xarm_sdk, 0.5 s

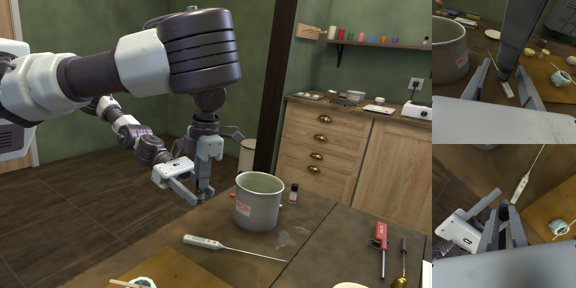R 367 -407 133, 0 0 -100, -45 -89 0, 19. L 367 -419 108, -7 -97 -23, -100 7 0, 50. Camera -124 -798 467, 76 56 -33, 61 -79 8
right.set_servo_cartesian([366.7, -407.0, 133.5, 180.0, -0.2, -26.9])
right.set_gripper_position(158)
left.set_servo_cartesian([366.7, -418.6, 107.9, -179.8, -76.5, -94.2])
left.set_gripper_position(408)

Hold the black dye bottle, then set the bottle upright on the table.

right.set_servo_cartesian([366.8, -406.9, 133.6, 180.0, -0.2, -26.9])
right.set_gripper_position(1)
left.set_servo_cartesian([366.4, -418.9, 107.6, -179.6, -76.5, -94.3])
left.set_gripper_position(81)
